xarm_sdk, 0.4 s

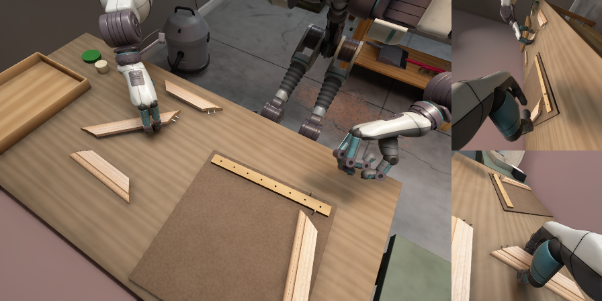R 752 -289 21, 2 2 -100, 66 75 3, 41, tips 23 25 153, 30 86 155, 6 86 154. L 687 275 119, 69 15 -71, -34 93 -13, 3, tips 24 -41 133, 27 -75 135, 9 -55 92. Base. Camera 1097 162 640, -49 -28 -83, -53 85 3
right.set_servo_cartesian([751.5, -289.1, 21.1, 178.4, 0.0, 138.9])
right.set_gripper_position(291)
right.move_thumb(23.0, 24.6, 153.2)
right.move_index(30.0, 85.6, 154.8)
right.move_middle(6.0, 85.8, 154.2)
left.set_servo_cartesian([686.9, 274.9, 119.3, -170.0, 44.0, -153.1])
left.set_gripper_position(25)
left.move_thumb(24.2, -41.2, 133.1)
left.move_index(26.5, -75.4, 135.1)
left.move_middle(8.9, -54.7, 92.3)
base.move(0.0, 0.0, 0.0)

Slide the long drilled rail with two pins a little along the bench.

right.set_servo_cartesian([736.0, -332.4, 18.2, 178.2, -0.1, 159.0])
right.set_gripper_position(185)
right.move_thumb(20.0, 38.5, 151.3)
right.move_index(29.8, 76.0, 152.6)
right.move_middle(6.1, 80.2, 152.6)
left.set_servo_cartesian([687.4, 274.6, 119.2, -170.0, 44.0, -153.1])
left.set_gripper_position(27)
left.move_thumb(24.2, -40.5, 132.6)
left.move_index(26.3, -75.2, 135.1)
left.move_middle(8.9, -54.7, 92.5)
